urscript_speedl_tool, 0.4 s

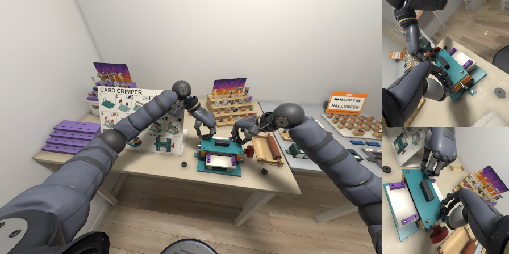R 208 411 369, 0 100 -1, -48 1 88, 12, tips 10 33 123, 26 58 123, 2 61 124, -9 41 58, -21 40 53. L 60 410 397, 0 100 0, -95 0 32, 14, tips 23 -32 124, 23 -65 126, 5 -57 124, -10 -41 57, -22 -41 52. Base. Camera 522, 0 67 74, 100 0 0

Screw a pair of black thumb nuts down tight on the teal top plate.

speedl(in_tool([-0.001, -0.001, -0.001, -0.01, -0.01, 0.89]), a=5) # right
rq_move(255) # right
set_thumb([0.000, -0.043, 0.030]) # right
set_index([0.001, 0.023, 0.011]) # right
set_middle([0.002, 0.026, 0.015]) # right
set_ring([-0.001, 0.002, -0.003]) # right
set_little([-0.001, 0.003, -0.002]) # right
speedl(in_tool([-0.001, 0.001, -0.001, 0.01, 0.00, 0.25]), a=5) # left
rq_move(255) # left
set_thumb([0.000, -0.013, -0.005]) # left
set_index([-0.001, 0.011, -0.004]) # left
set_middle([0.000, 0.005, 0.000]) # left
set_ring([0.000, -0.004, -0.004]) # left
set_little([0.000, -0.001, -0.003]) # left
set_base([0.000, 0.000, 0.000])
